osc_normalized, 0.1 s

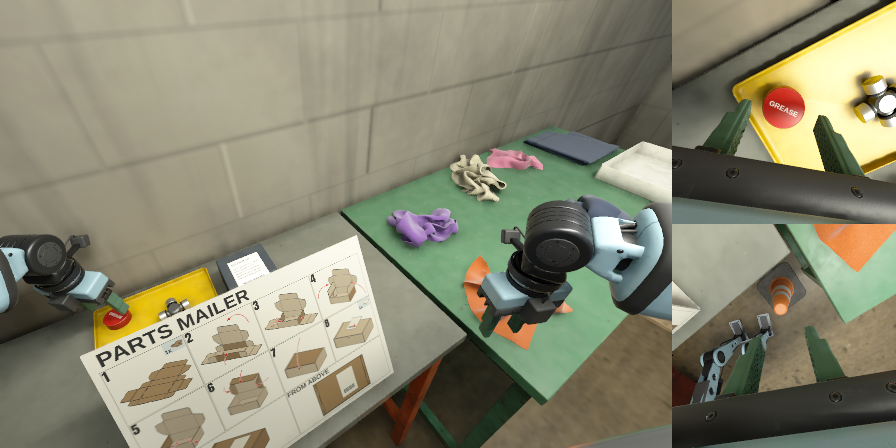R 355 -341 166, 0 0 -100, -1 -100 0, 43. L 602 415 63, 19 -6 -98, -28 -96 1, 66. Base. Head -10 40. Camera 121 -15 634, 75 -13 -64, -17 -98 0

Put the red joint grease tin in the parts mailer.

[0.000, 0.000, 0.000, 0.000, 0.000, 0.000, 0.21, 0.004, -0.001, -0.019, 0.000, 0.000, -0.042, -0.21, 0.000, 0.000, 0.000, 0.000, 0.000]
